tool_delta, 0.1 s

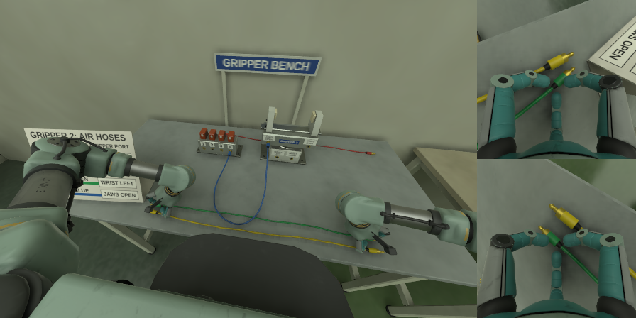R 462 615 190, 56 82 -10, -81 57 13, 26, tips 0 -21 133, 19 9 131, -18 11 132. L -322 614 316, -57 82 1, -82 -57 2, 26, tips 0 21 132, 18 -9 132, -19 -11 133. Base. Camera 624, 0 73 69, 100 0 0

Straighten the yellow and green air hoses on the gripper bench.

R500501504501499500491t500506500i497500501m504497500 L500500504499499500490t500494500i496501501m505503499 B500500500
